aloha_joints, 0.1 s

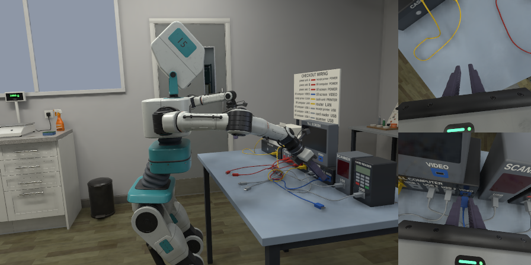R joints 92 31 -109 78 -120 42 56, 710 -164 48, 66 11 -75, 17 -99 0, 19. L joints 120 78 -110 112 97 -91 -158, 411 383 143, 10 -2 -99, -20 -98 0, 22. Torso joints 320. Base. Camera 191 -1325 444, -1 99 -15, 100 0 -5
[2.100, 1.355, -1.916, 1.960, 1.700, -1.591, -2.754, 0.17, 1.604, 0.542, -1.902, 1.357, -2.086, 0.741, 0.972, 0.15, 0.320, 0.000, 0.000, 0.000]

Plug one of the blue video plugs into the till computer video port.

[2.100, 1.355, -1.916, 1.958, 1.700, -1.590, -2.755, 0.17, 1.598, 0.525, -1.897, 1.322, -2.072, 0.733, 0.951, 0.00, 0.320, 0.000, 0.000, 0.000]
